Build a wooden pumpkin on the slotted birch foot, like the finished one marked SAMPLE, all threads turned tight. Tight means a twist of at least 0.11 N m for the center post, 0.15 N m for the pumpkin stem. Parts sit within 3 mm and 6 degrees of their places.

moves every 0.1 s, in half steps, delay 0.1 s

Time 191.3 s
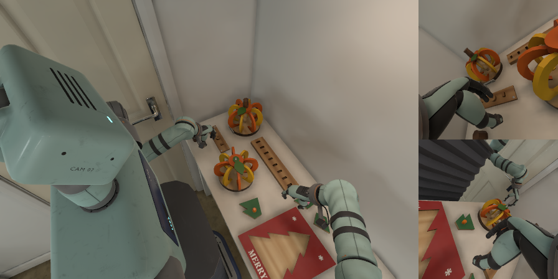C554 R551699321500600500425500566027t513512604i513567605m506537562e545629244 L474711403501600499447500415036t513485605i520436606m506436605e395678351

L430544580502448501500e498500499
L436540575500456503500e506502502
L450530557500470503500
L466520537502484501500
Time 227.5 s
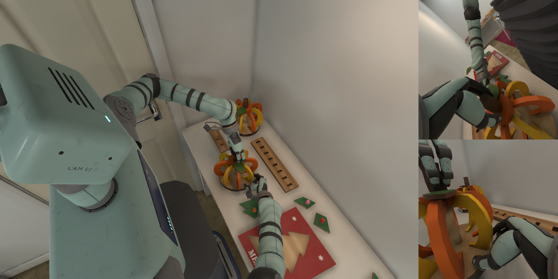C554 R519729357440561552565499576028t513512604i513567606m506537562e515666256 L506698369499600501432499573032t512483604i520439605m505438605e425639413

Ri498498499 L499498494500386500500t500496500i500504500m500505500
L501498496501386498500e468596437
L503496500502392497500t500496500i500505500m500505500
L503496500502414497500t500497500i500504500m500504500
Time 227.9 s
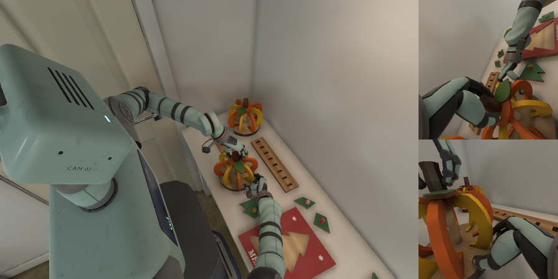C554 R519729357440561552565499576028t513512604i513567605m506537562e515666256 L505698368499600499400499496025t513480604i520441605m505442605e418657402

Rt492504500i498497500 L501498498502452497500t500497501i499500500m500501500
L500498500503504500500t501497499i499501499m500502499
L500498500502552501500t502492498i499504499m500503498
L500500500500590500500t501490497i500506499m500505498
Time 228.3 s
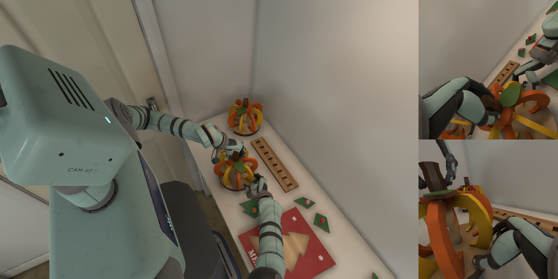C554 R519729357440561552565500576027t513512605i512567605m506537562e515666257 L506698368500600500402500478023t513479604i520442605m505444605e418657401

Ri499496500 L498500499499610502500t501489497i500506499m500505498
L498498499499616502500
L502496501500616500500i499506498e552428538
Rt492504499 L502496501500614500500
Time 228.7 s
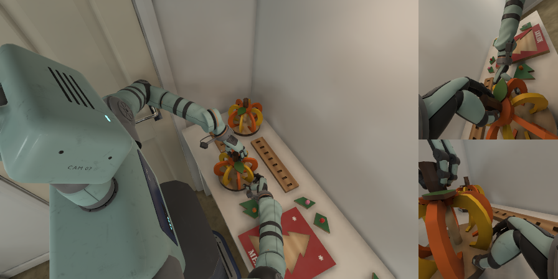C554 R519729357440561551565500576028t514512605i513566605m506537562e515666257 L505698369499600501418499557021t513477604i520443605m505444605e425637414

L500496500499616502500t500490498
L500496500499618502500i499507499
L500496500497618500500
L501496498499616502500
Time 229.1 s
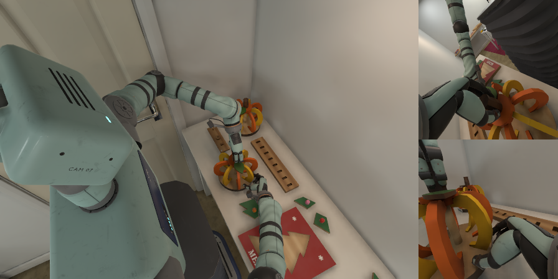C554 R519729357440561552565500576027t514512605i513567606m506537562e515666257 L506698369500600501492499600021t513476604i520442605m505444605e442637412

Rt492504498i498497499 L501496498502616501500
L500496500502616501500
L500496500502606501500
Rt493504499 L500496500503582500500
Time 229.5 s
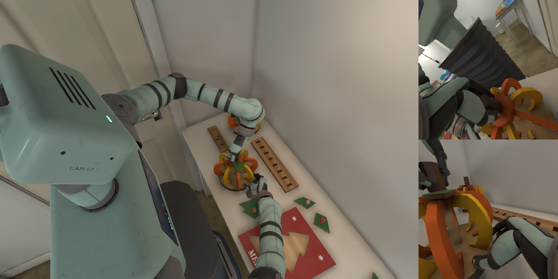C554 R519729357440561552565500576028t514512604i513567605m506537562e515666257 L506698369500600499572500569021t513476604i520443605m505444605e461635405

L500496500503556500500
L500496500500526500500
Ri498496500 L500496500500506500500
hold
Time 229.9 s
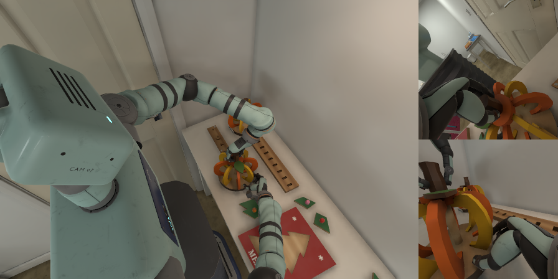C554 R519729357440561552565499576028t514512604i513567605m506537562e515666256 L506698369500600499592500540021t512477604i520443605m505444605e466634403

hold
Rt492503500 L500496500500496500500t500494498i499504499m500503499
L499496502500490500500t500499500i500501500m500501500
L499496502500474500500t500501500i500499500m500499500
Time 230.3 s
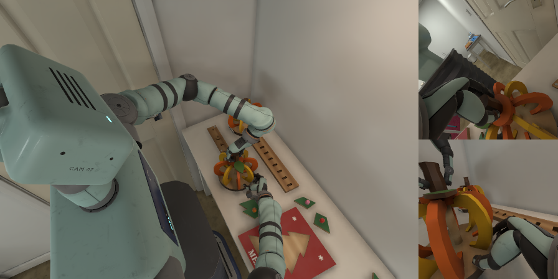C554 R519729357440561552565499576027t514512605i513567605m506537562e515666256 L506698369500600500590500543022t512477604i520442606m505443605e465634403

Ri498496500 L500496500500454500500t501501500i500498500m500498500
L497498500500428500500t501502500i500498500m500498500
L497498500500408500500t501503500i500497500m500498500
L499498502500398500500t500504500i500497500m500497500
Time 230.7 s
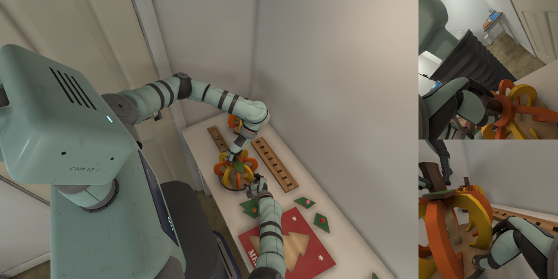C554 R519729357440561552565500576027t514512605i513566606m506537562e515666256 L506698369500600500557500582027t512480604i520440606m505441605e456635408

L500498500500396500500m500498500
L498498499500396500500
L498498499498396499500t500502500
L498498499500396497500m500499500
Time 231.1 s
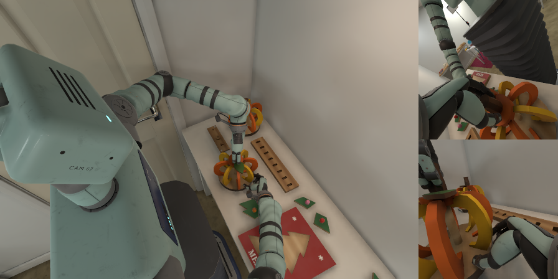C554 R519729357440561552565499576027t513512605i513566606m506537562e515666256 L506698369499600501481499598032t512483604i520438606m505439605e438636413

Ri498497499 L498500499501396498500e426496510
L498498499498398499500
Rt493503498 L498498496498398499500e445522492
L498498493498398499500
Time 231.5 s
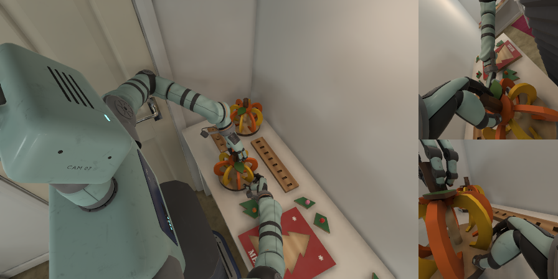C554 R519729357440561552565500576027t513512605i512566605m506537562e515666257 L505698369499600501417499556033t512483604i520438606m505438605e424637414

L499498494500400497500
Rt493503499 L501496498502418497500
L503494500501440498500
Rt493503500 L503496500501466498500
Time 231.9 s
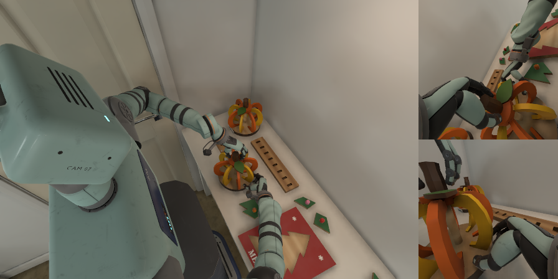C554 R519729357440561552565499576027t513512604i512567605m506537562e515666257 L505697369500600500400500497033t512483604i520438606m505438605e419650406

L501498498
Ri499497500
hold
Rt493502500
hold
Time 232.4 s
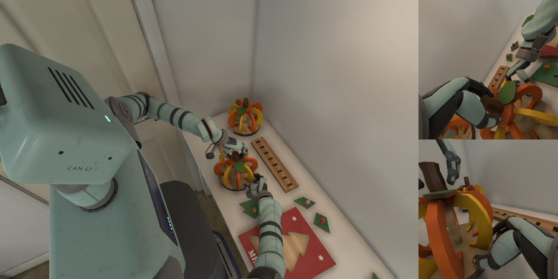C554 R519729357440561552565500576027t513513605i513567605m506537562e515666257 L506697369500600500400500492033t512483604i520438606m505438605e419652405

L500498497
L501500496
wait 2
Rt492501499
Ri498497500
Le491518485
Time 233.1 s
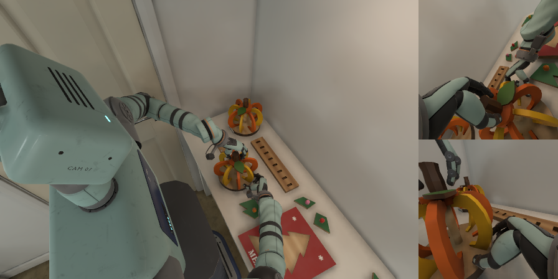C554 R519729357440561551565500576027t513513605i513567605m506537562e515666257 L506698368500600500400500492033t512483604i520438606m505438605e419652405

Le479548458
Le474568436
Le478572421
Le484568411
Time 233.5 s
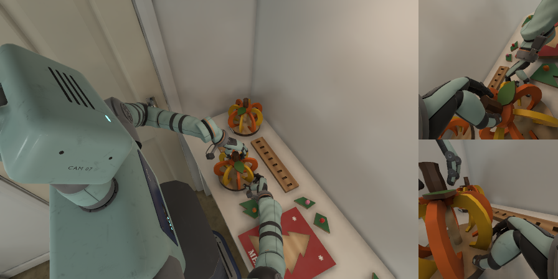C554 R519729357440561552565500576027t513512604i513566605m506537562e515666256 L506698368500600500400500492033t512483604i520438606m505438605e414665392

Le490562403
Rt493501500 L501498498e499556398
Ri499498500 Le507550394
Le508530425
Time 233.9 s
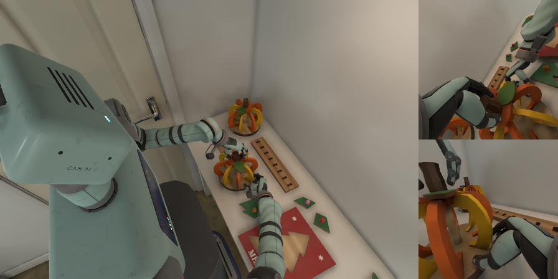C554 R519729357440561552565499576027t513512605i513566605m506537562e515666257 L506698368500600500400500492033t512483604i520438606m505438605e414678370

Rt493500499
hold
hold
Lt500497500i500505500m500503500
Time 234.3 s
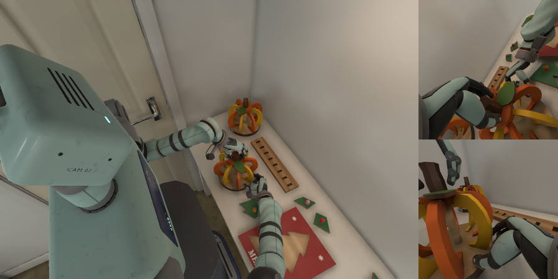C554 R519729357440561552565499576027t514513604i513566606m506537562e515666257 L506698368500600500400500492033t512483604i520438606m505438605e414679366

Rt492500500i498498500 Lt500495500i500506500m500505500
Li500506500
Lt500496500i500504500m500505500
Rt492499499 Lt501500500m500501500
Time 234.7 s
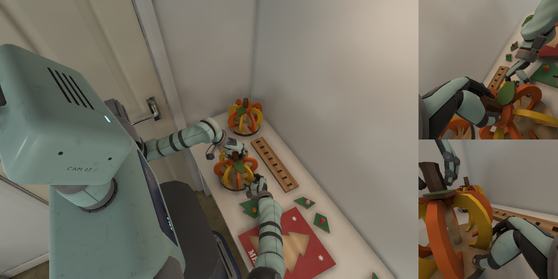C554 R519729357440561552565499576027t513513605i513566606m506537562e515666257 L506698368500600500400500492024t512480604i520444606m505442605e414679366

Lt501496499i499503499m500501499
Ri498498499 Lt501491498i499505498m500503498
hold
Lt500491498i499505499m500504499
hold
L500496500500506500500
L500496500500528500500
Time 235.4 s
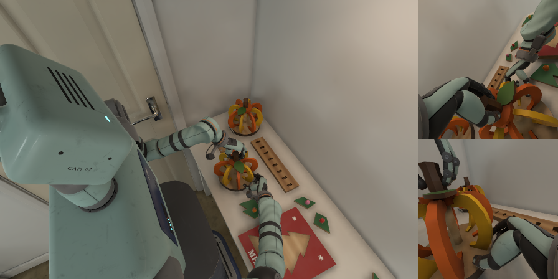C554 R519729357440561552565500576027t513512604i513566605m506537562e515666257 L506698368500600500400500493021t513478604i520445605m505444605e414679367

Ri498498500 L500498500500554500500e503478558
L500498500499582502500t500490498m500504499
L500498500499598502500t500488497i499506498m500505498e528456591
Rt493499500 L502496501498586499500t500487497
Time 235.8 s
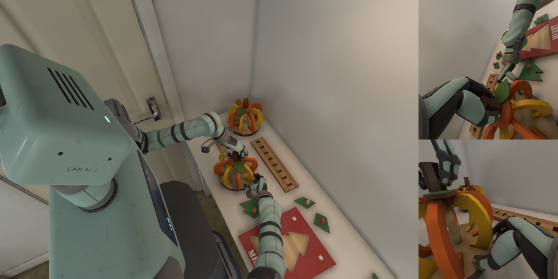C554 R519729357440561552565499576027t513512604i512566605m506537562e515666257 L505698368499600501409499541021t513478604i520445605m505444605e417672384

Ri499499500 L502496501498562499500t500488497i499507498
L500496500500534500500
hold
hold
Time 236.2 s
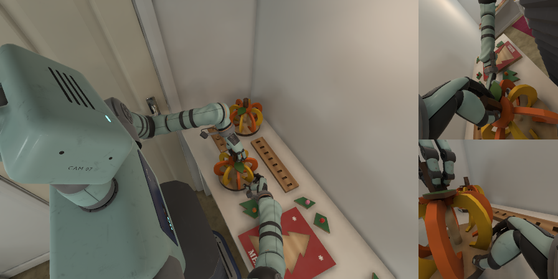C554 R519729357440561552565500576027t514512605i513566605m506537562e515666257 L506698368500600500431500572020t513478604i520445605m505444605e421668390

L501498498500518500500t500485496i499508498m500506498
L501500498500540500500t501475491i499513496m500511496e529488515
Rt492498500i498499500 L503500500499562502500t502471488i498515495m500513495
L503500500499576502500t502470487i498516494m500514494
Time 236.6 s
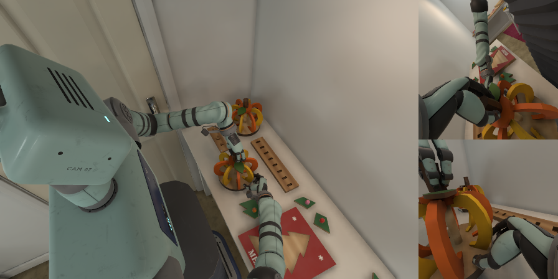C554 R519729357440561552565500576027t514512605i513566605m506537562e515666257 L505698368500600500448500585019t513477604i520447605m505445604e427665393

L503498500500568500500t502469487m499514494e554478519
L503498500500548500500t502470487
Rt492498499 L501498498500526500500
Ri498500500
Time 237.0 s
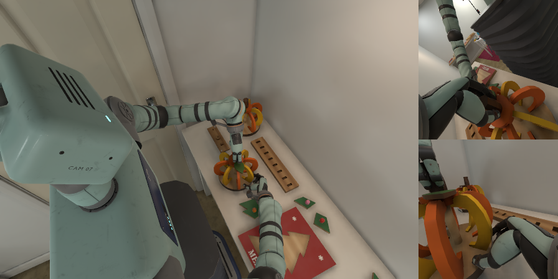C554 R519729357440561552565500576027t514512605i513566605m506537562e515666257 L506698369500600500489500599018t513477604i522447605m505445604e435661396

hold
hold
L501498498500520500500
L501498498500542500500
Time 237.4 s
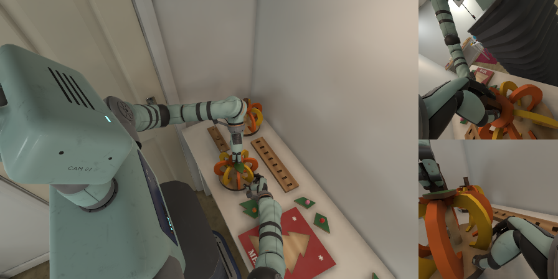C554 R519729357440561552565499576027t514512605i513566605m506537562e515666256 L506698369500600500497500600018t513477604i522447605m505445605e437660397

Ri498501500 L502500497502548501500
L502498497502544501500
L501498498500528500500
Ri499501500
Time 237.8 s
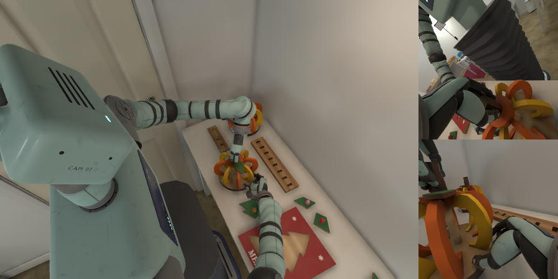C554 R519729357440561552565499576027t514512605i513566605m506537562e515666256 L506698369500600500526500596018t513477604i522447605m505445604e444657398

hold
hold
L501498498500520500500
L501498498500540500500
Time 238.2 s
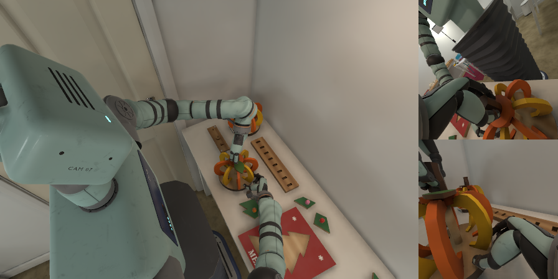C554 R519729357440561552565499576027t514512605i513566605m506537562e515666256 L506698369500600500533500594018t513477604i522447605m505445604e445656399

L501500498500548500500e538488494
L501500498500546500500
L500498497500528500500
Ri498502500
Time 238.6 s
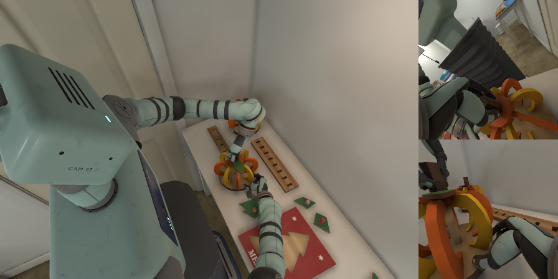C554 R519729357440561552565499576027t514512605i513566605m506537562e515666256 L506698369500600499559501581018t513477604i522447605m505445604e452653398

hold
hold
L501500498501512498500
L502498497501520498500
L500498497502522501500
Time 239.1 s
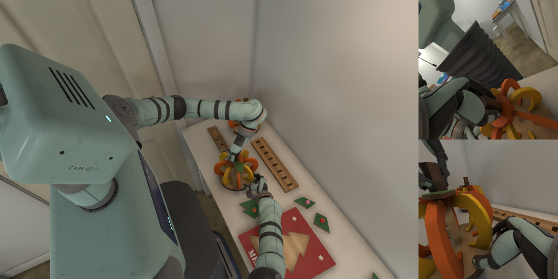C554 R519729357440561552565499576027t514512605i513566605m506537562e515666256 L506698369501600500564500577018t513477604i522447605m505445604e453652398

L500500497502522501500
L501498498500514500500
Rt491497499
hold
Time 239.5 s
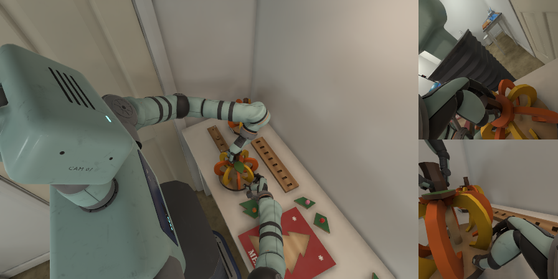C554 R519729357440561552565499576027t514512605i513566605m506537562e515666256 L506698369500600500572500569018t514477604i522447605m504446604e455651398

hold
L500498497500510500500
Ri498503500 L500500497500520500500e516484502
L501498498500524500500
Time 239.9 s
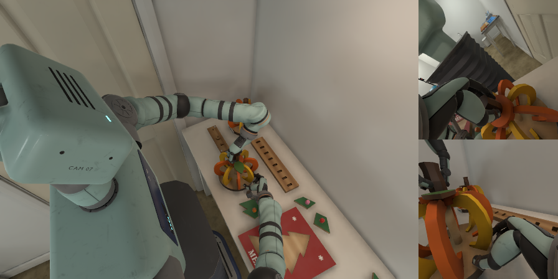C554 R519729357440561552565499576027t514512604i513566605m506537562e515666256 L506698369500600500577500564018t514477604i522447605m504446604e457649398

L501498498500522500500
Rt492498499 L500498497500514500500e510490503
Lt499470487i496516494m500513495
Ri499503501
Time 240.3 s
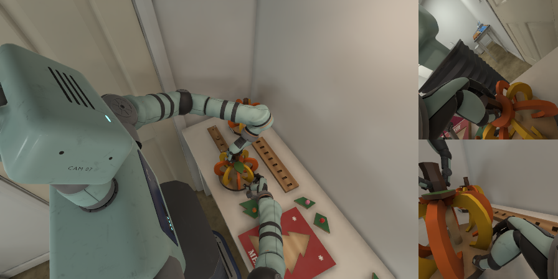C554 R519729357440561552565499576027t513512604i513566605m506537562e515666256 L506698368500600500583500555018t515477604i521446605m504446604e459647399

Rt492498500
L501500498500502500500
L501500498500512500500e510490500
L500498497500524500500t498470487
L501498498500528500500e518484499
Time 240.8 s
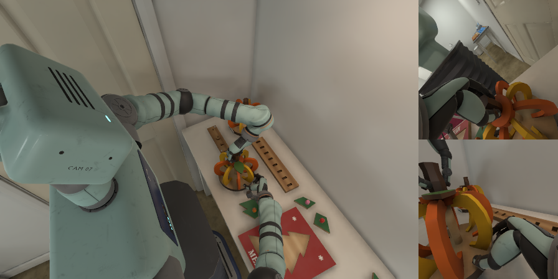C554 R519729357440561552565499576027t513512604i513567606m506537562e515666256 L506698369500600500587500550018t515477604i520446605m504446605e461645399

Ri498502499 L501500498500526500500
L500500497500516500500e510490500
Lt497470487
hold
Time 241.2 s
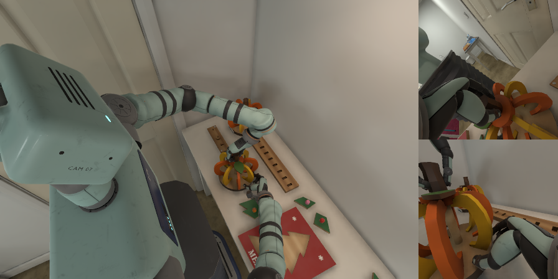C554 R519729357440561552565500576028t514512604i513567605m506537562e515666257 L506698369500600500593500537018t515477604i520446605m504446605e463643399

Ri498501500
Rt492499500 L500498497500504500500
L500498497500514500500t496470486e510490500
L500500497501526498500
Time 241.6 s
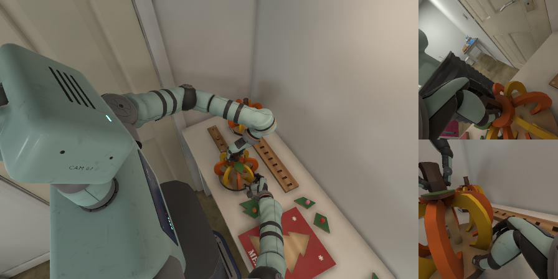C554 R520729357440561551565500576028t514512605i513567605m506537562e515666257 L506698369500600500595500533018t515477604i520446605m504446605e464642400

L500500497501532498500e520480498
Ri497501500 L500498497500530500500
Ri497500500 L500498497500520500500t495470487
Rt492498499
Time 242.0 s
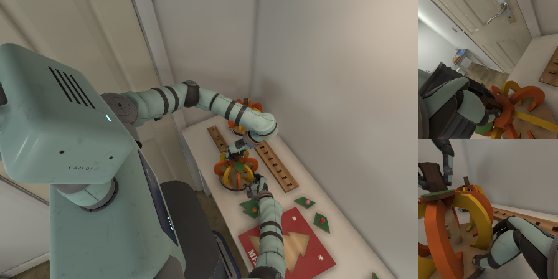C554 R520729357440561551565500576028t513512605i513567605m506537562e515666257 L506698369500600500599500514018t515477604i520446605m504446605e467639399

hold
hold
Rt492499499 L500500497500512500500e508492499
L500500497500524500500t494470486m501513494
